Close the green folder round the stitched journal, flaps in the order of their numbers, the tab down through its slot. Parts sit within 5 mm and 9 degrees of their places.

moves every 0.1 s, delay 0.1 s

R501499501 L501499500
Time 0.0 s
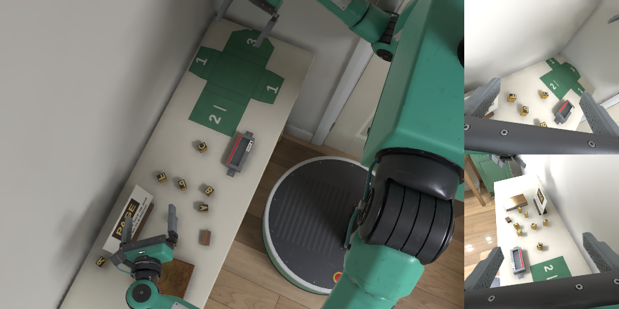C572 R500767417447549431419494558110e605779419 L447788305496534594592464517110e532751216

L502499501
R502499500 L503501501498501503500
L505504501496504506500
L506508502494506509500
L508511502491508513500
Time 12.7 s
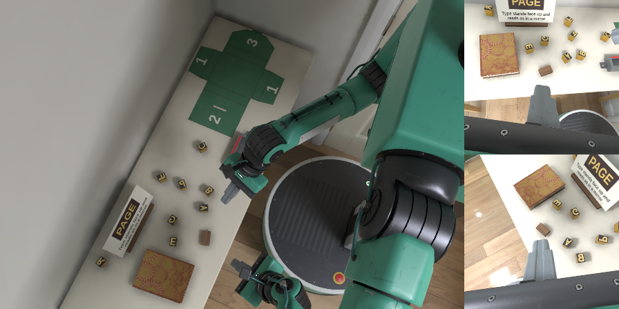C572 R492805316456578455429499570000e593780390 L499805276447574541561500580000e523697190

B499507495
B498515488
B497524480
B497533473
B496541467
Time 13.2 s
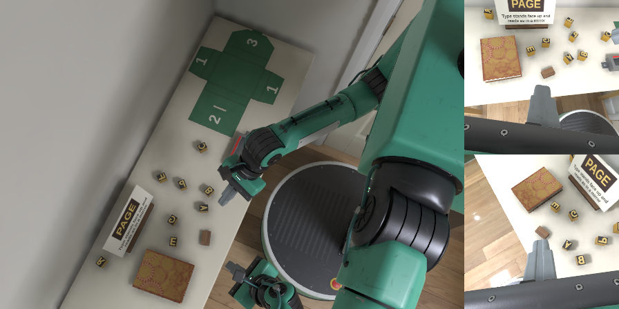C572 R489805314454578457432500573000e593780384 L494805274449574543564500577000e517697187

B495546462
B495551457
B495555454
B495559451
B495561450
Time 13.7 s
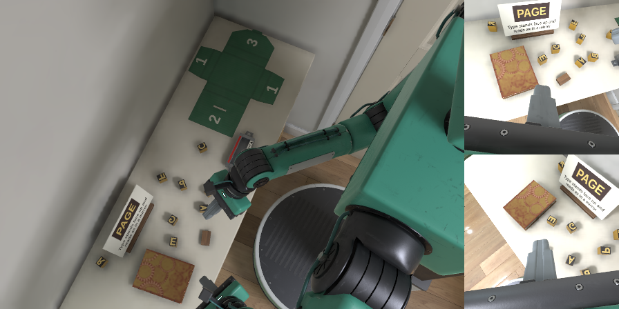C572 R479805306447578465444499583000e593780360 L478805265456574551575500566000e488697177

B495562449
B495560451
B495556454
B495552457
B495548459
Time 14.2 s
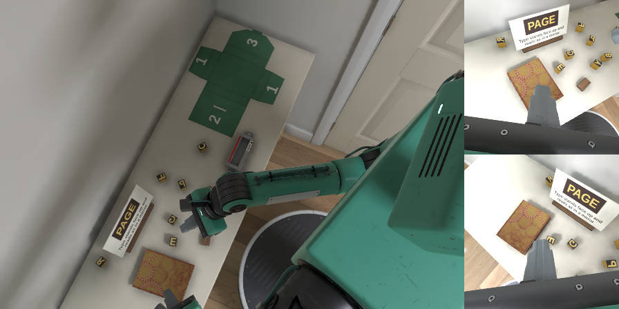C572 R465805298442578476461499592000e587780330 L456805258466574558586499550000e450697170

B496542465
B496534472
B497527478
B498518485
B499509492
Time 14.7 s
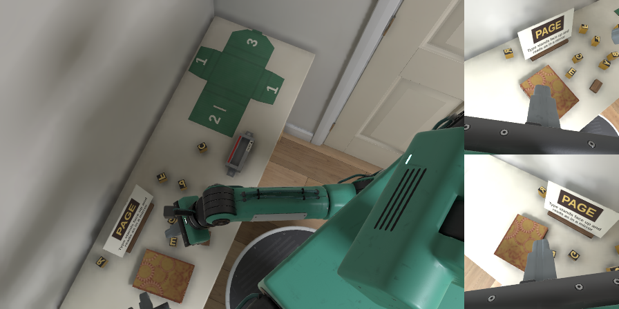C572 R456805295440578482471499596000e581780311 L443805256473574562591500540000e424697169

hold
hold
hold
hold
hold
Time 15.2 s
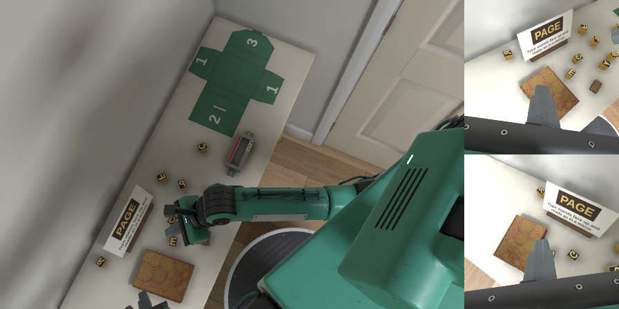C572 R456805295439578483472499596000e580780310 L443805257474574562592500540000e422697170

hold
hold
hold
hold
hold
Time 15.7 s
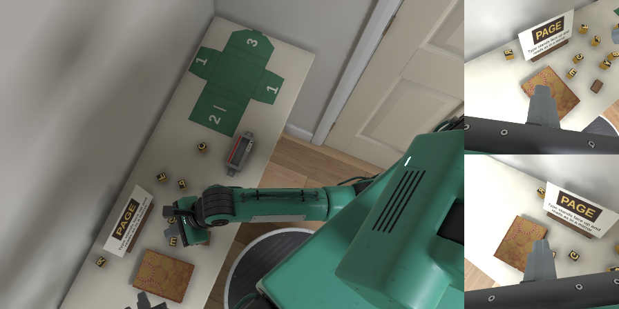C572 R456805295439578483472499596000e580780309 L442805256474574562592500540000e421697170

R501501499 L501501500
R501506499e498506500 L501506499e500506500
R501512500e498514500 L501512499e500512500
R501517501e499519500 L501517500e500518500
R501521500e499520499 L501521501e500522500
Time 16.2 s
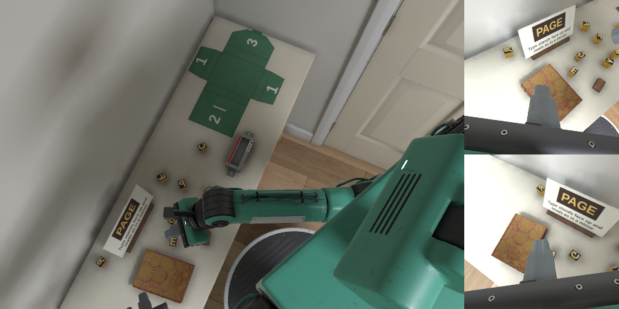C572 R456809295440578483472499596000e580783309 L442809256474574562592500540000e421700170

R502525500e500521499 L502525500e500525501
R502523500e500521500 L502523500e500523500
R501521500e499520500 L502521500e500521500
R501518500e498519500 L502518500e500519500
R502518500e499520500 L501518500e500519500
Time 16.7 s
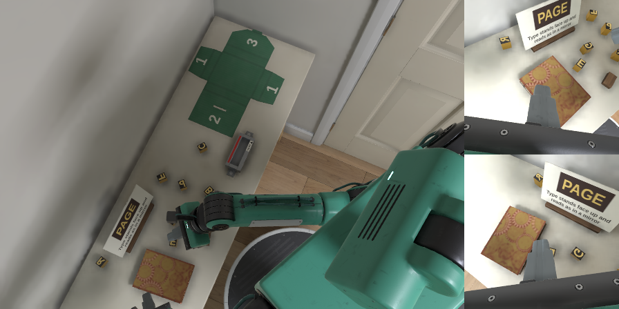C572 R456822295439578483472499596000e580794309 L442822256474574562592500540000e422713170

R502519500e499521500 L501519499e500520500
R501520500e499521499 L501519500e500520500
R501519500e498521499 L501519500e500520500
R501520500e499521500 L502520500e500521500
R501519500e499520500 L502519500e500520500
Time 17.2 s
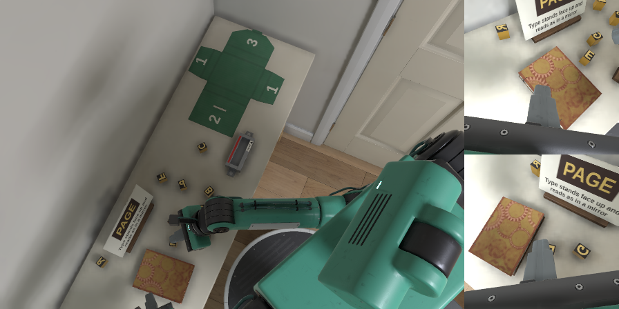C572 R456833295439578483472499596000e580805309 L442833256474574562592500540000e422724170

R502519500e499520500 L501519500e500520500
R502520499e499521500 L501520500e500520500
R501518499e498521500 L501517500e500519499
R501512500e497519501 L501512500e500514498
R501505500e498511500 L501506500
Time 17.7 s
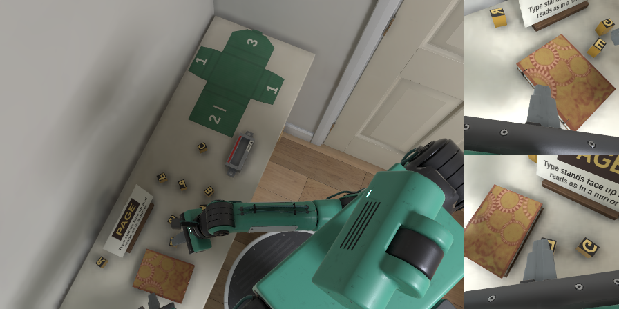C572 R456844295440578483472499596000e580817309 L442844256474574562592500540000e422735170

L501501500
hold
hold
hold
R503505488e503500478 L497504493
R505510478e506499460 L494508487
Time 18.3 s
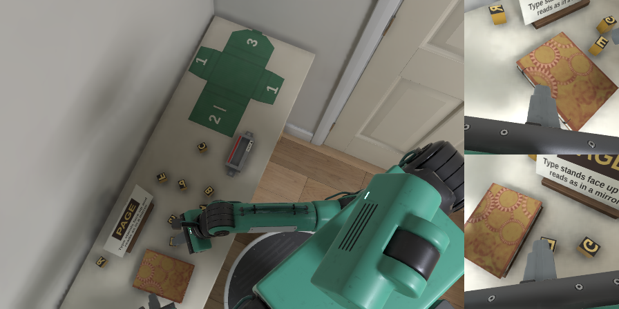C572 R456845295439578483472499596000e580819309 L442845256474574562592500540000e422737169

R505513480499500500500e505499469 L496512489
R502515490 L500515497
R500516499 L502515502
R499514501 L502513503
R499511500 L502509502
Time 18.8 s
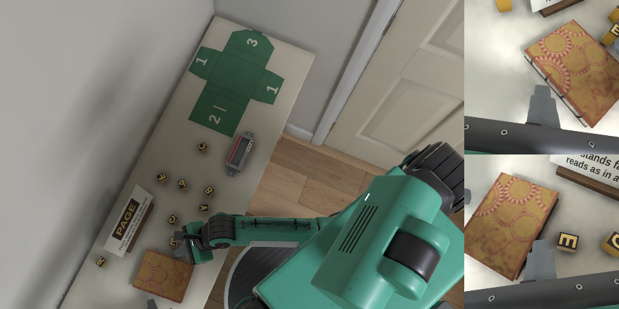C572 R457852288440578482472500596000e582819298 L440852253474574562592500540000e422740170

R498508499 L502507502
R497503497e494500505 L503503504
R496501495e493500508 L505501507
R496500494e493499508 L505500508
R497499492e494499506 L505499508
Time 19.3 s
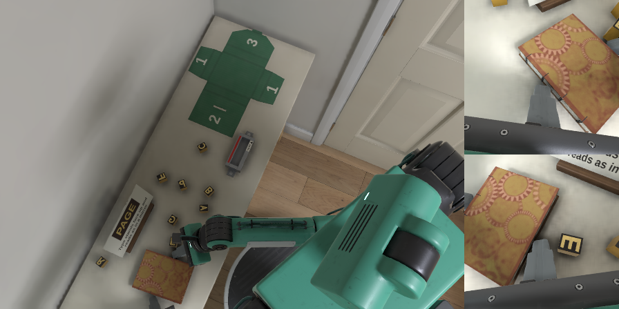C572 R455856287440578482472500596000e580819299 L441855255473574562592500540000e422744171

R498494492e495500503 L505494507500501500500
R498487493 L505487506
R498477493 L504477506
R500471494e493499505 L504471507
R500469494e493499508 L504470507
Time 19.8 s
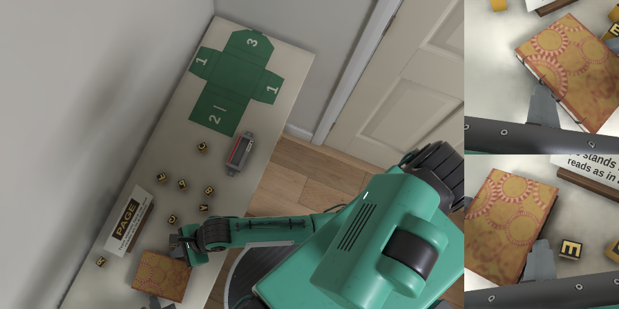C572 R454852286440578484473499596000e579819301 L441851255473575560592501540000e422741170

R500473494499498501500e493498503 L504473507
R499483493e494498499 L503483506
Re496499499
hold
hold
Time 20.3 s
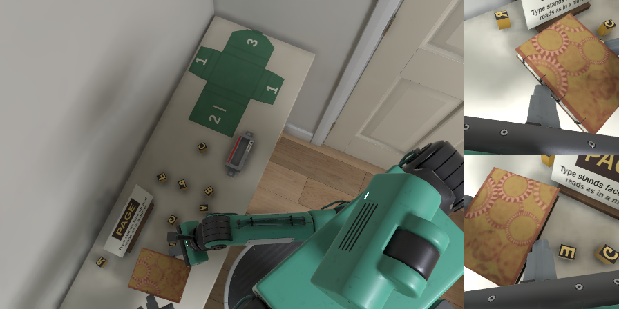C572 R454842286440578484473499596000e577819303 L441841255472575560591501540000e422733169

R503497506e503500496 L508497518
R507497519e507501491 L512497532
R511498531498500501500e510501489 L516498545
R514498540e511502497 L518498553502502499500
R516498545e509502500 L520497558
